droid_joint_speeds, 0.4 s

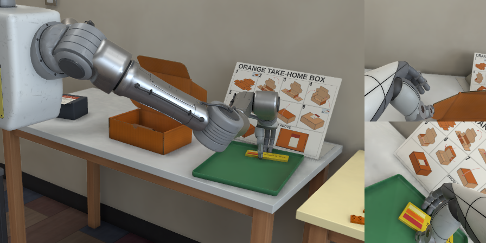R joints 39 47 -34 74 57 -53 2, 762 -402 780, 0 0 -100, 95 31 0, 48, tips 13 17 134, 25 84 136, 6 80 135, -11 75 132. L joints 37 52 -29 112 53 -58 78, 707 200 999, 11 -70 -71, -98 -19 3, 33, tips 15 -26 134, 25 -75 135, 7 -76 135, -11 -77 132. Torso joints 695. Base. Camera -714 -1077 1394, 79 54 -31, 57 -82 4

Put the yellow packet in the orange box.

[0.00, 0.00, 0.00, 0.00, 0.00, 0.00, 0.00, 0.64, 0.002, 0.018, -0.001, -0.001, -0.009, -0.003, 0.000, -0.006, -0.002, 0.000, 0.002, 0.001, 0.00, 0.00, 0.00, 0.00, 0.00, 0.00, 0.00, 0.68, 0.000, 0.000, 0.000, 0.000, 0.000, 0.000, 0.000, 0.000, 0.000, 0.000, 0.000, 0.000, 0.000, 0.000, 0.000, 0.000]
